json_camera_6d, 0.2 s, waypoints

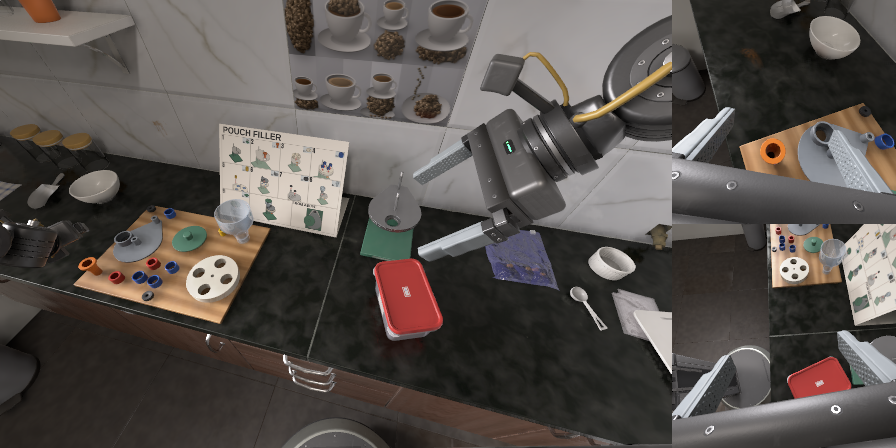R 113 -18 339, -62 40 67, 12 -80 59, 110. L -688 41 683, -55 1 84, 71 -53 47, 102. Base. Camera 708, 0 -66 -75
{"right": {"position": [0.113, -0.018, 0.339], "rotation": [-0.772, -0.447, -0.452, 0.119, -0.800, 0.588], "gripper": 0.110}, "left": {"position": [-0.688, 0.041, 0.683], "rotation": [-0.443, -0.851, -0.282, 0.710, -0.526, 0.469], "gripper": 0.102}, "base": [0.000, 0.000, 0.000]}

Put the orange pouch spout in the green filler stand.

{"right": {"position": [0.113, -0.018, 0.339], "rotation": [-0.772, -0.448, -0.452, 0.119, -0.800, 0.588], "gripper": 0.110}, "left": {"position": [-0.691, 0.061, 0.709], "rotation": [-0.443, -0.851, -0.282, 0.710, -0.526, 0.469], "gripper": 0.062}, "base": [0.000, 0.000, 0.000]}
